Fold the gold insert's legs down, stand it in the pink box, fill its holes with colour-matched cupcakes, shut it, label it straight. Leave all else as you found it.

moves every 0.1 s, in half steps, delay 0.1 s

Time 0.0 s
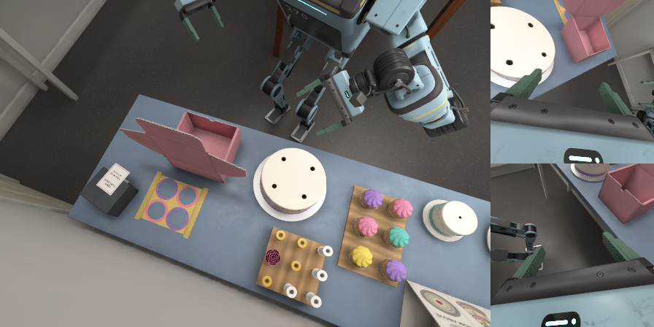C570 R462665434548562438435477427110e447686520 L537649340426566489453461579110e639661343

hold
R500494500e495484514 L500494500e503492500
R500482500e488450536 L500482500e509472502
R499468502499500502500e484420548 L502466501e512454501
R499456502e483408545 L502454501e507448500
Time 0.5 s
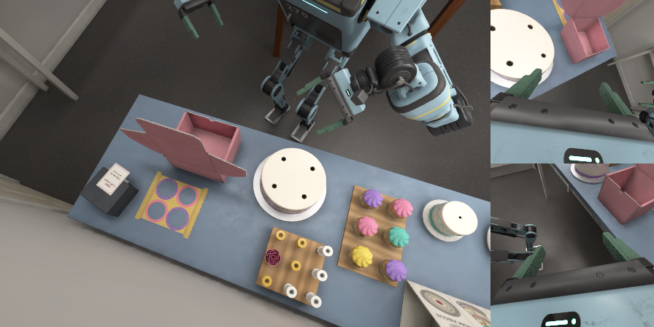C570 R462661434547562438435477427110e445677526 L537645340426566489453461579110e640655343

R500448500e483406535 L500448500499500502500e503448500
R498450499e488416526 L500452500e502450501
R498456499e494428521 L500456500e502452501
R500460500e498436519 L500460500e503456502
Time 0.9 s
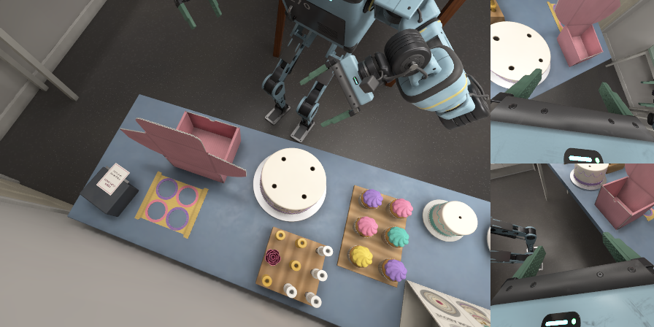C570 R462651434547562438435477427110e442658532 L537634340425565488453461579110e640644343

R500460500e497434518 L500460500e503456502
R500458500e497434518 L500460500e502456501
R500460500e498436516 L500462500e502458504
R500464500e500432517 L500464500e504458505
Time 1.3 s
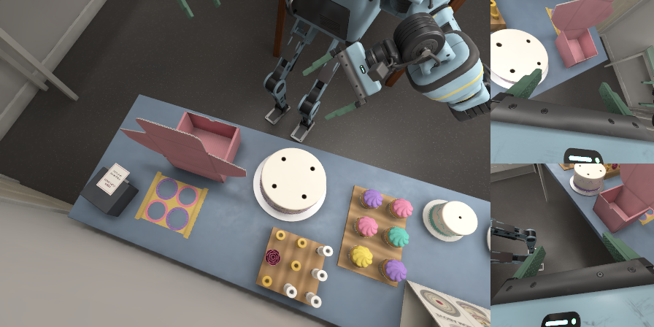C570 R462642434548562438435477427110e441644536 L537626341425565488453461579110e641635344

R500470500e501432518 L498472499501500498500e507458508
Re502444517 L498486499e507468508
L500498500
R500502500 L500504500
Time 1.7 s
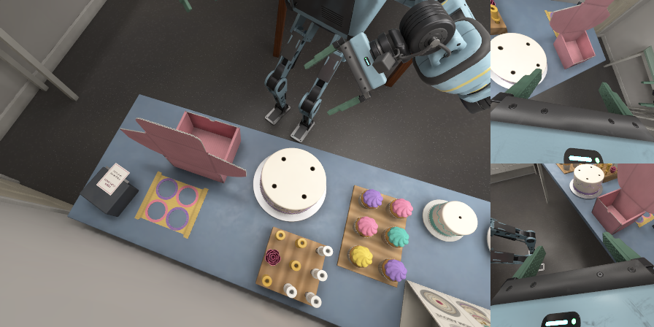C570 R462639434548562438436477427110e441633539 L537622340426566489453461579110e642629345

hold
hold
hold
B502499501
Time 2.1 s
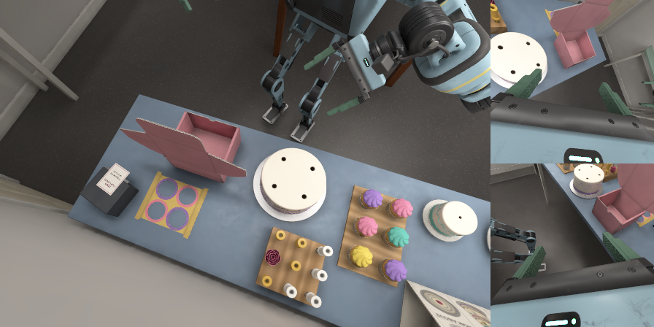C570 R462638434548562438435477427110e441634539 L537623340426566489453461579110e642629345

B507497504
B516493507
L497500498 B525489511
R492502497501500498500 B533486515
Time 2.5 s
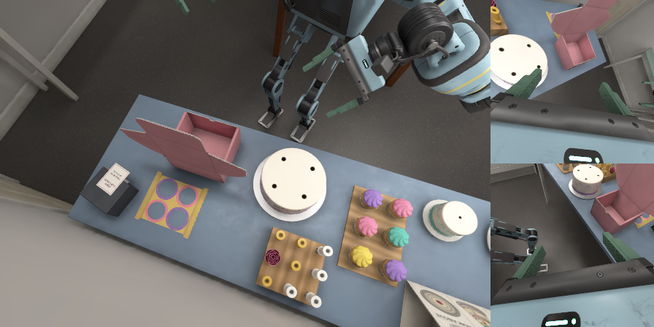C570 R457638429549562439437477426110e434634533 L534622337426566487452461578110e639629344

B540483520
R498500499 B547480523
B552478525
B557476526
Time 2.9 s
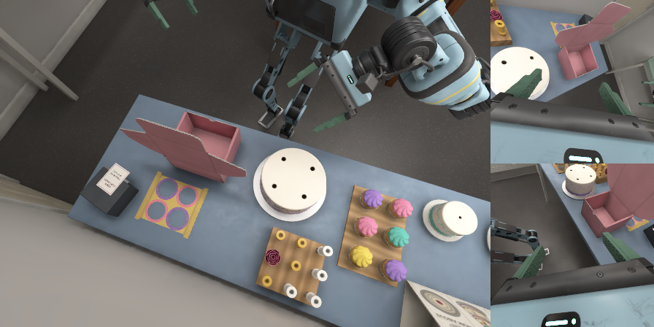C570 R441638411553562442442477422110e412633514 L524622325427566482446461575110e628629338

B561475528
B563474530
B564474531
B565473531
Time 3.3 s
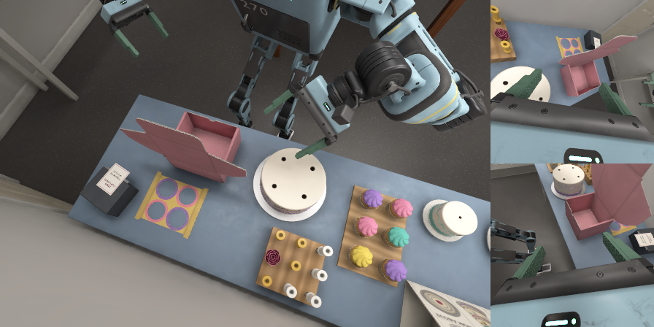C570 R421638386558562447449477417110e383633486 L512622307429566476440461570110e614629330

B565473530
B563474529
B559476528
B555478526
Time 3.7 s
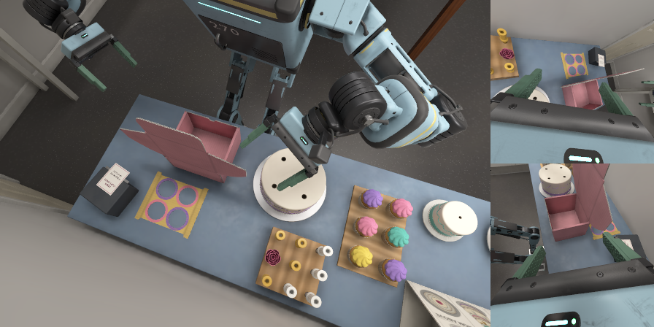C570 R404639359562562453456478413110e357633455 L500622288431566470434461564110e601629320

B550479524
B543482521
B536485517
B529488513
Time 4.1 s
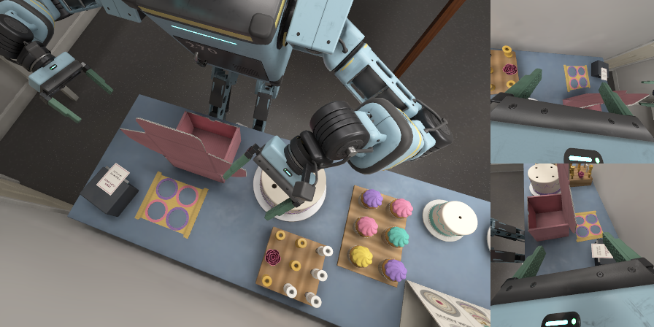C570 R393639338565562457462478410110e340633432 L494622274433566465430461560110e593629313

B520491510
B512494506
hold
hold
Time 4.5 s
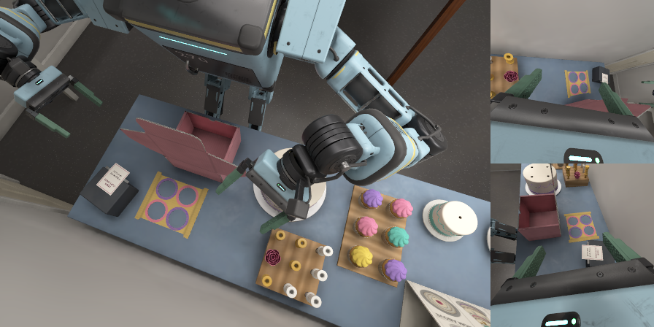C570 R390639332566562458464478409110e335633424 L492622269434566464429461558110e590629310

hold
hold
hold
hold
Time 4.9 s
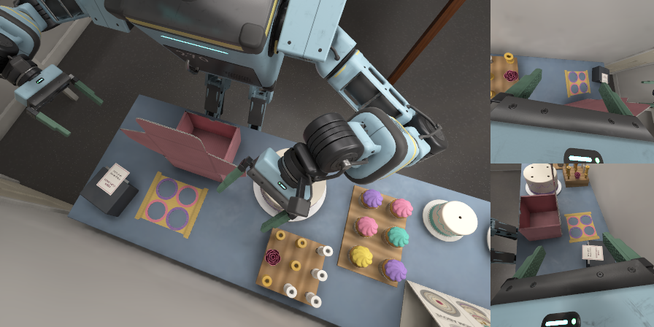C570 R390638333566562458464477410110e335633425 L492622270434566464429461559110e590629310

hold
hold
E511511
E531532
E551553
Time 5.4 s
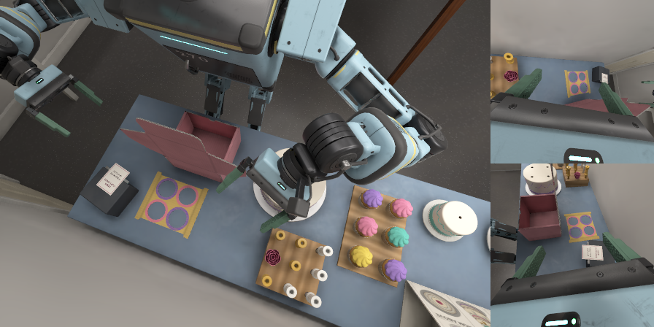C570 R390638332566562458464477410110e335633425 L492622270434566464429461559110e590629310

E556558
E541543
hold
hold
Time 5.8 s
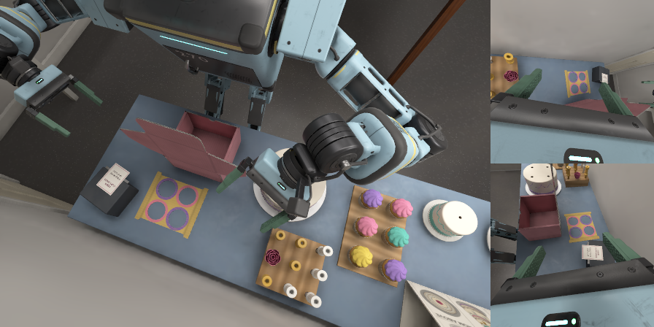C570 R390638332566562458464477410110e335633424 L492622270434566464429461559110e590629310

hold
hold
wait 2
R501502496496500501460
R500504487491500505460
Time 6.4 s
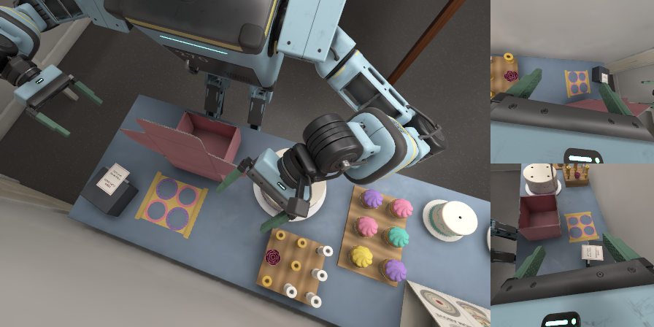C570 R390638332566562457464476410107e335634424 L492622270434566464429461559110e590629310

R499506479482502510460
R498508471475502513460
R498512465469502515467
R496512459466502518500
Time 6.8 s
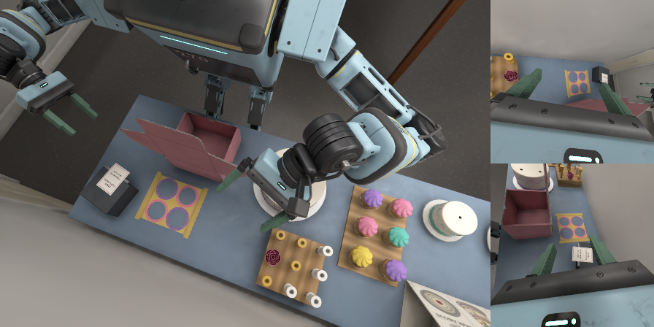C570 R390640326560559446466458416050e336637424 L492622270434566464429461559110e590629310

R496512459466502518500
R498510458466502518500
R499512460466502518500
R497510461464502519500
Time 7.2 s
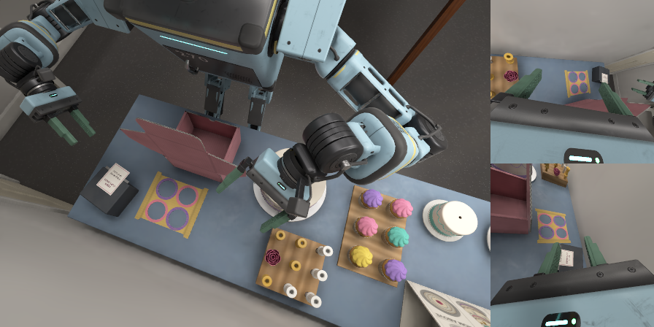C570 R389642317552551431472434430045e339644423 L492622270434566464429461559110e590629310

R497510461465502516500
R499510460465504516500
R499510460466504518500
R499510460466502518500
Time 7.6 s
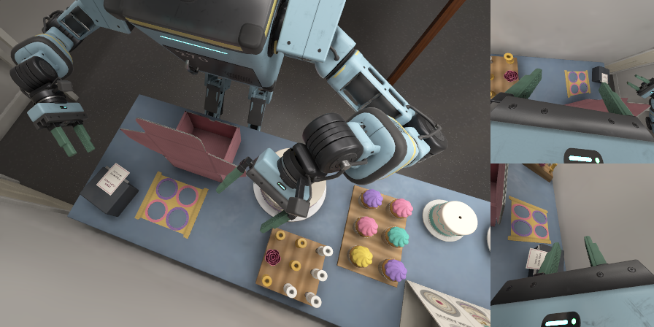C570 R389644309544537419481415451045e344653422 L492622270434566464429461559110e590629310

R499508462466502518500
R499510462464502519500
R499508462464502519500
R498508463465502516500
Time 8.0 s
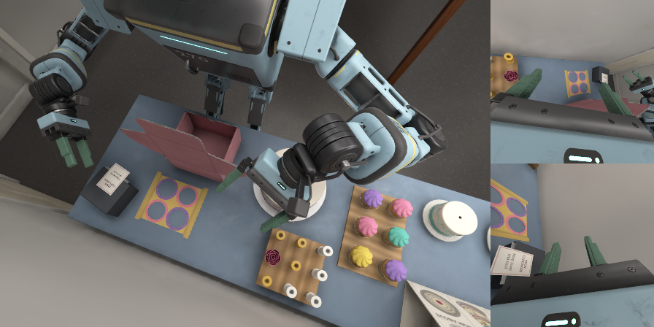C570 R389646300539520410493403475045e350661420 L492622270434566464429461559110e590629310

R500508464465502516500
R501506468466502518500
R507504472469498519500
R509502478471494521500
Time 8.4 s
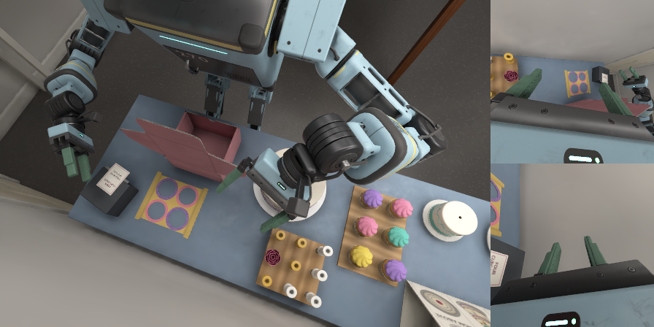C570 R389647294537504407504400497045e353665418 L492622270434566464429461559110e590629310

R508502487477494519500
R512500492484494514500
R511498494488494513500e440414474
R505500496488494515500
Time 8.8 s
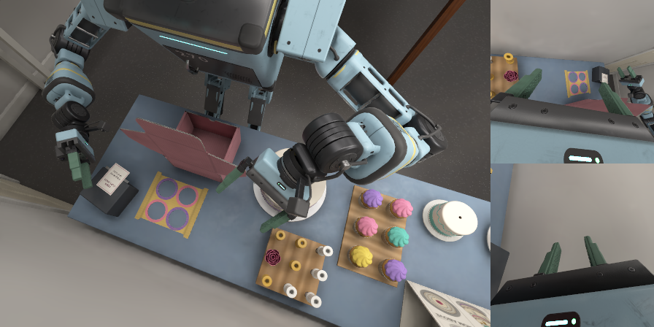C570 R392647291543494410517403515045e342651413 L492622270434566464429461559110e590629310

R505500496483494519500
R516500497478490522500
R523502494475486526500
R523502492475486526500
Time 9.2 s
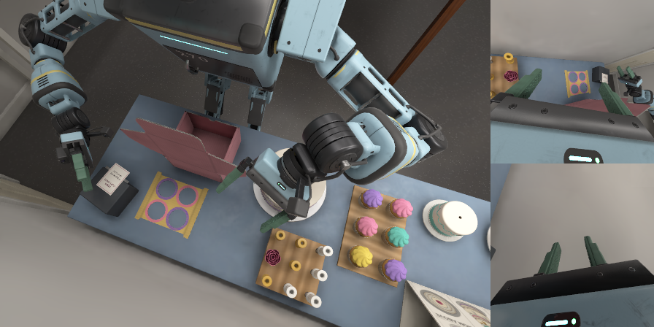C570 R395647290550487414531410531045e336640406 L492622270434566464429461559110e590629310

R523502492475486526500
R521500495475486526500
R522500496473486526500
R522502496476486528500
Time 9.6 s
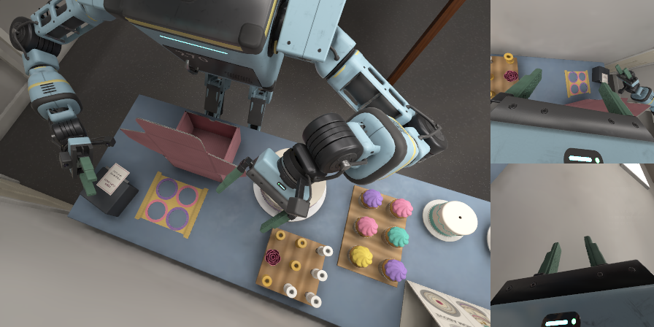C570 R399647289561482423542425551045e335638399 L492622270434566464429461559110e590629310

R519506500478484527500
R518506502478482527500
R517506507480482528500
R518506509480482528500
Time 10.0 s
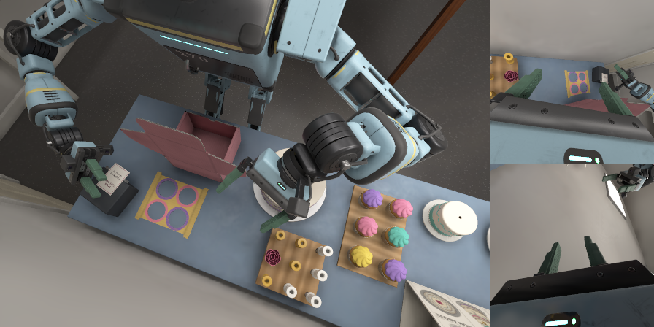C570 R403649289572483433548442566045e335636395 L492622270434566464429461559110e590629310

R516508509482480527500
R516510509482480527500
R516508509482480527500
R516510509482480527500
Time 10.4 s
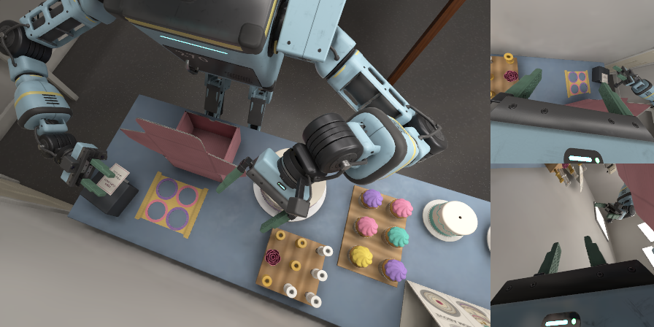C570 R407651291585491448547465581045e335631389 L492622270434566464429461559110e590629310

R516510509480480528500
R513510508480482528500
R514508510482480527500
R514510510482480527500
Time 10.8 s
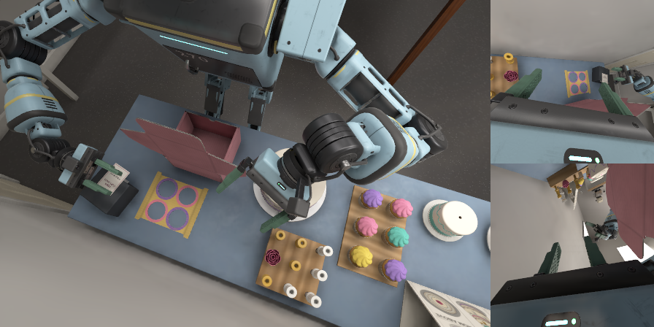C570 R410653294592503461539487591045e335628384 L492622270434566464429461559110e590629310

R513512508480480528500
R513512508480480528500
R513510508480480528500
R513510508483480529500
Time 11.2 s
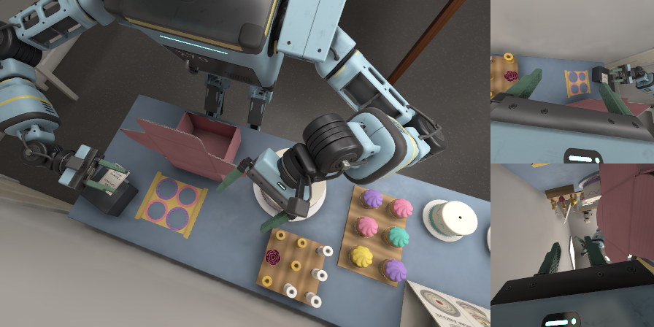C570 R413655295595518473526507596045e336624380 L492622270434566464429461559110e590629310

R513514506483480529500
R513518502484480527500
R514524497487478528500e512476462
R515524495487476528500
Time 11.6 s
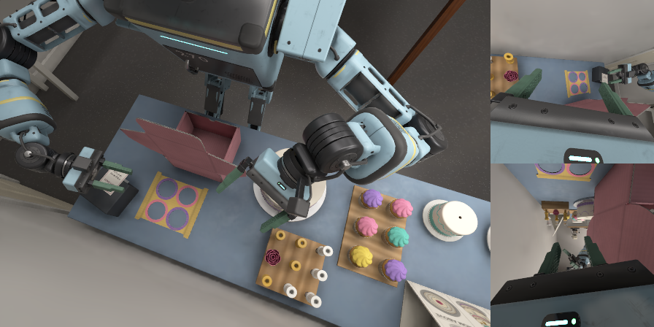C570 R415659296593535485507523597045e338619374 L492622270434566464429461559110e590629310

R514528491487476530500
R513530489489476529500
R513528489488478527500
R511524490490480525500
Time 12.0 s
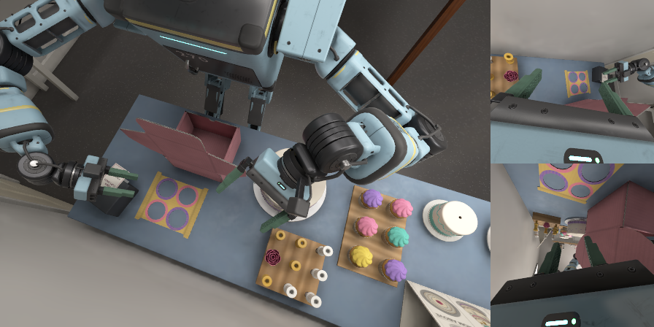C570 R418665294586551496487530595045e341616366 L492622270434566464429461559110e590629310

R508518493491486518500
R505512496496492512500
R502508499498496507500
hold
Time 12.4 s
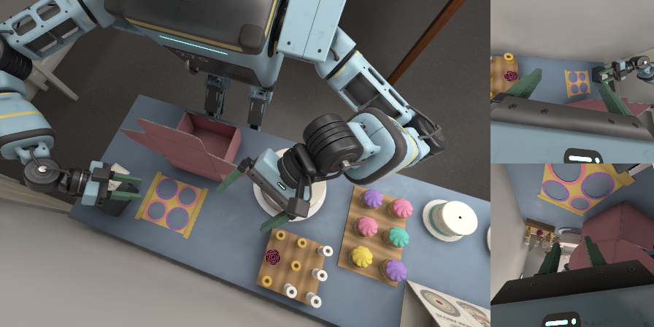C570 R419669293579561501474533591045e345614360 L492622270434566464429461559110e590629310

hold
R503502497499496503500
R505508496496494508500
R506514494495488515500
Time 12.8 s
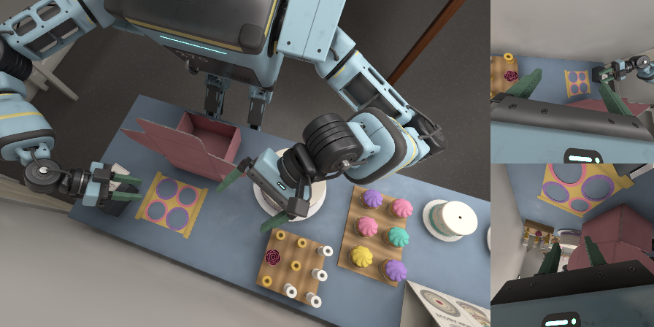C570 R420669292578562502472533590045e345613359 L492622270434566464429461559110e590629310

R508520493492482520500
R511526490490480525500
R511530488488478527500
R510528486489476529500
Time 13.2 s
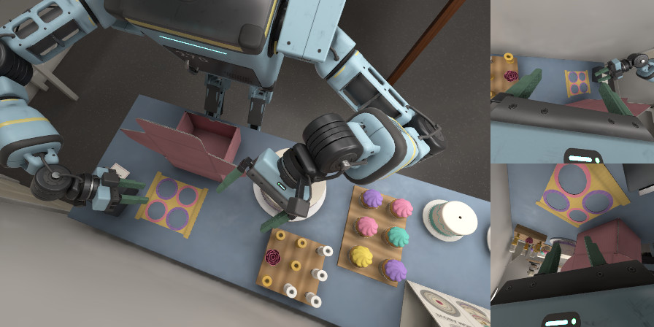C570 R422675290565576507453533582045e351610352 L492622270434566464429461559110e590629310

R510528486489476529500
R510526486487476528500
R510526486487478528500
R510528486489478529500
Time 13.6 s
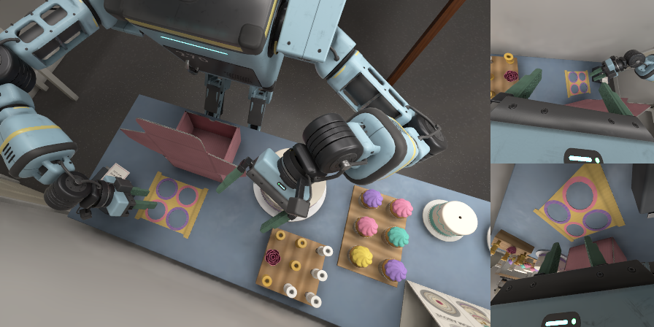C570 R424680288549587510435529570045e358607345 L492622270434566464429461559110e590629310

R509526484489476529500
R509526484488476527500
R509526484487476528500
R509524484487476530500e551480471
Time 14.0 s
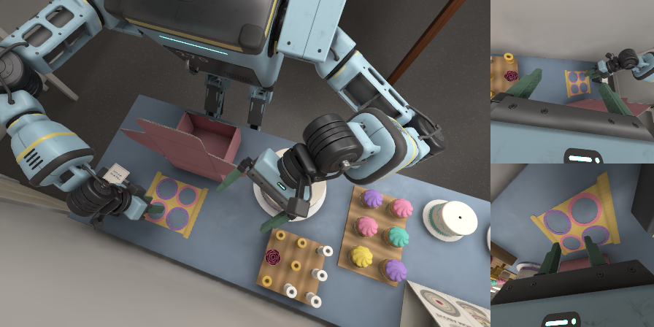C570 R426686284525596508417517553045e369604337 L492622270434566464429461559110e590629310

R509524484489478529500e557482469
R509522484490480525500
R508520487489482523500
R505514490491486518500
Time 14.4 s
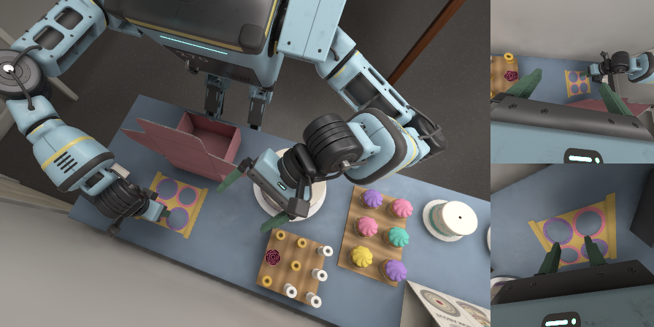C570 R427691281505600502408504539045e380601332 L492622270434566464429461559110e590629310

R502508495495490510500
R501504497
hold
hold
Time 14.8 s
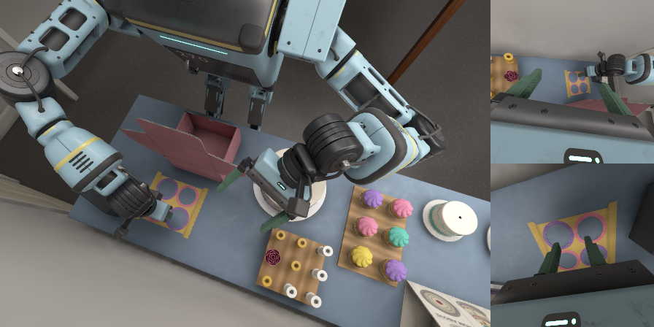C570 R428692280500600500406500534045e383601331 L492622270434566464429461559110e590629310

hold
R498508501
R498516501501500502500
R498530501
R499540503500500500490
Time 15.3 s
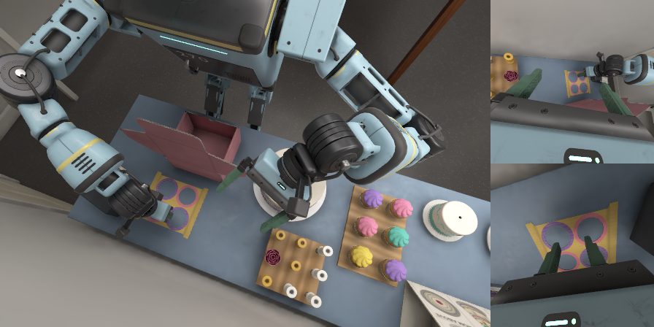C570 R428696280500600500406500534045e383603330 L492622270434566464429461559110e590629310

R497546503
R499546503
R498536501
R500524500
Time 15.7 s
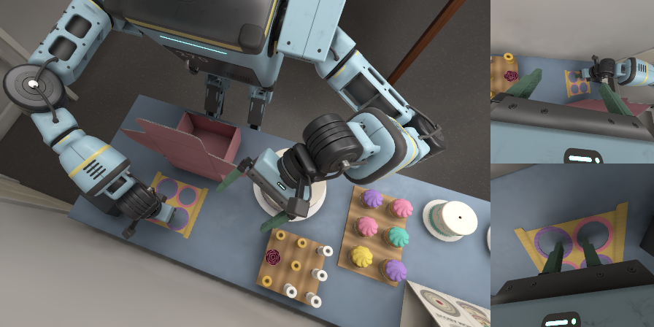C570 R427705281500600500406500534035e384609330 L492622270434566464429461559110e590629310

R500514500
R500510500
hold
hold
hold
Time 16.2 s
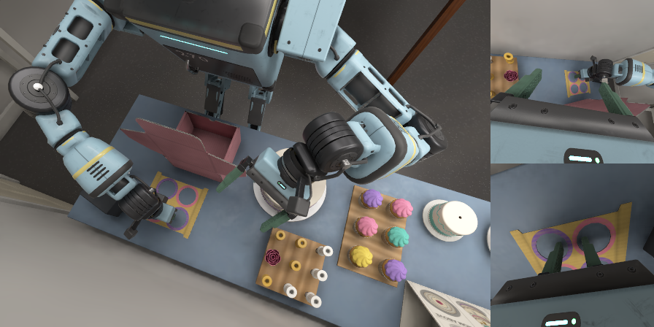C570 R427706280500600500406500534036e385610329 L492622270434566464429461559110e590629310

R500508500
hold
R500506500500502500479
hold
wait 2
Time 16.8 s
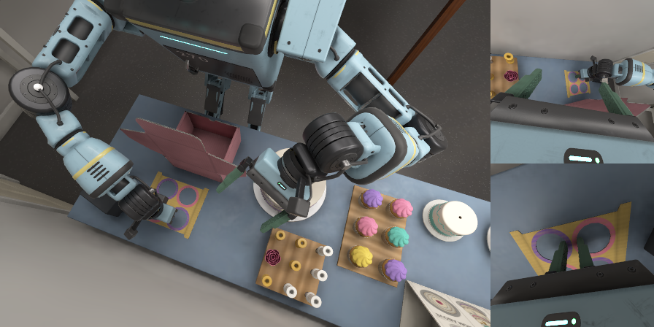C570 R428706280500600500406500535020e385610329 L492622270434566464429461559110e590629310

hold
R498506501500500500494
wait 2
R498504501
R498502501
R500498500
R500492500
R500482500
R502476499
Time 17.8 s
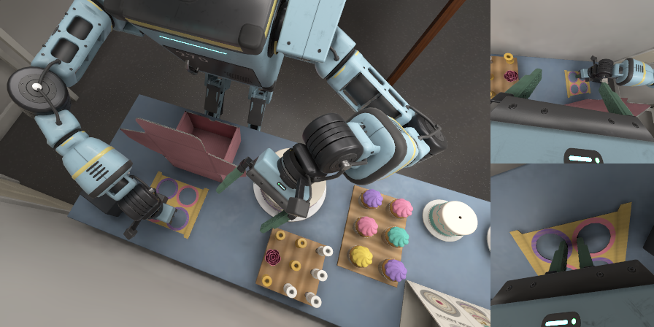C570 R427704280500600500406500535019e384608330 L492622270434566464429461559110e590629310

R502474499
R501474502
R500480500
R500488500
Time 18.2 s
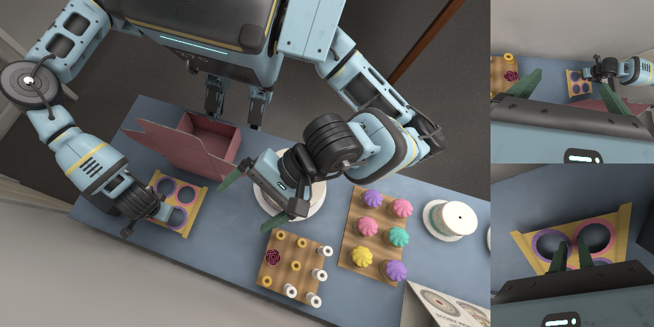C570 R428699280500600500406500535020e383606330 L492622270434566464429461559110e590629310

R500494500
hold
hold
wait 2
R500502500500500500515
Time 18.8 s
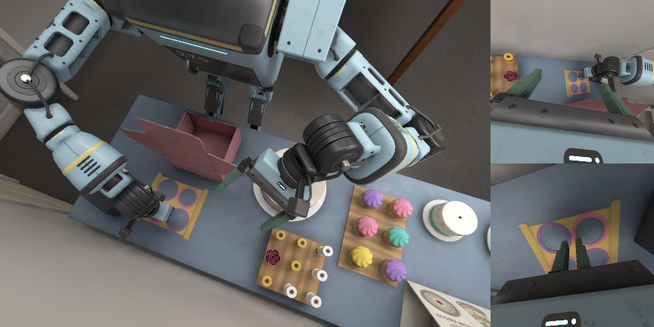C570 R428698280500600500406500535014e383604330 L492622270434566464429461559110e590629310

R500504500
R499512498
R499520498
R499528496
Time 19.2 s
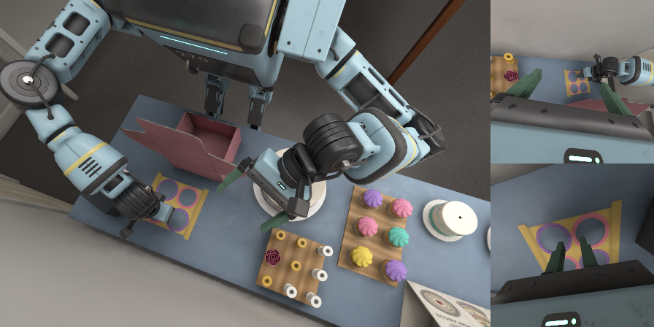C570 R428701280500600500406500535029e384606330 L492622270434566464429461559110e590629310

R499530496
R499526498
R499518498500500500497
R500510500500500500496
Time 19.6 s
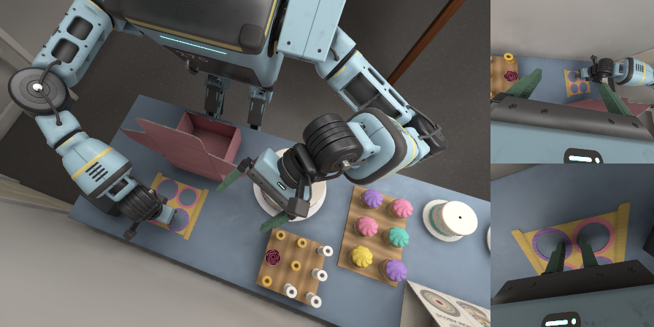C570 R427706279500600500406500535026e385610329 L492622270434566464429461559110e590629310

R500506500
R500506500500500500497
hold
hold
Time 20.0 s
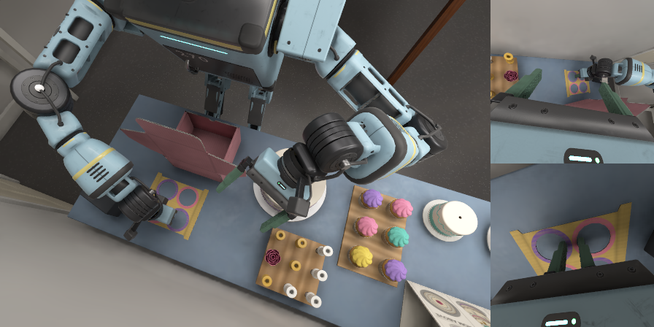C570 R427706279500600500406500535022e385610329 L492622270434566464429461559110e590629310

R500506500500500500497
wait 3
R500504500
R500502500
R500498500
R500494500
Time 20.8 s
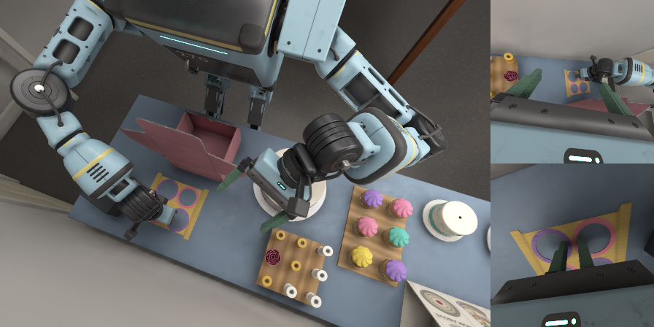C570 R428706279500600501406500535020e385610329 L492622270434566464429461559110e590629310

R500484500
R501478502
R501478502
R500480500
